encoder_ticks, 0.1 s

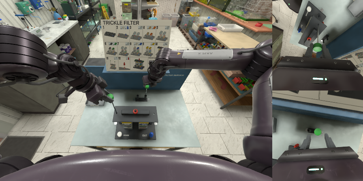R joints 106 30 -114 100 -60 -8 145, 561 -87 238, 37 9 -93, 24 -97 0, 48. L joints 125 63 -98 141 -71 21 114, 361 125 377, 19 -33 -93, 87 49 0, 30. Torso joints 872. Base. Head 0 52. Camera 131 1 725, 61 0 -79, 0 -100 0
3249,2387,756,3188,1369,1958,3703,48,3475,2769,933,3647,1245,2282,3348,30,872,0,0,2048,2048,2641

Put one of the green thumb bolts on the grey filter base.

3249,2387,756,3188,1370,1957,3703,48,3473,2770,932,3649,1246,2279,3348,0,872,0,0,2048,2047,2641
